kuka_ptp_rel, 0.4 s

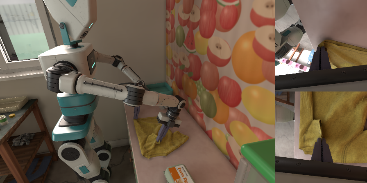R joints 74 11 -110 42 -71 86 -64, 472 -161 36, -43 -2 -90, 90 6 -43, 3. L joints 60 45 -100 87 124 -50 -61, 355 94 33, -28 -66 -70, 90 7 -42, 2. Torso joints 388. Base. Camera 324 -884 701, 6 90 -43, 99 -10 -8

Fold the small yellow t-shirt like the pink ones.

R: PTP_REL {A1 -0.22, A2 -0.17, A3 0.00, A4 -0.43, A5 -0.06, A6 -0.08, A7 -0.22}
R: GRIP(0.5)
L: PTP_REL {A1 -0.46, A2 -1.57, A3 1.46, A4 -4.37, A5 1.36, A6 -2.60, A7 -2.17}
L: GRIP(0.0)
